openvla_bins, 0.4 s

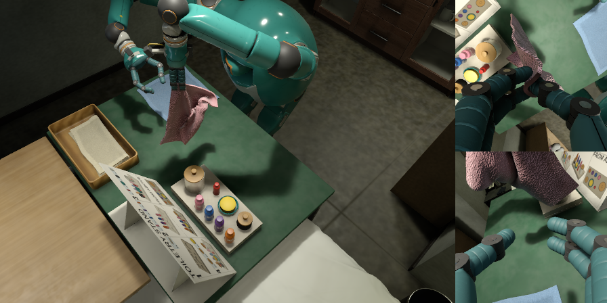R -247 -231 1177, 62 78 -9, -79 62 -5, 34, tips 0 -26 145, 12 25 146, -12 25 146. L -140 -195 984, -6 58 81, -5 -81 58, 0, tips 0 5 146, 12 -6 147, -12 -6 147. Base. Camera 1057, 5 -58 -81

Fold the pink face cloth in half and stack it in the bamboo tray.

125 139 127 102 125 122 68 128 128 128 128 128 128 128 128 128 128 128 128 125 158 170 0 128 128 128 128 128 128 128 128 128 128 128 128
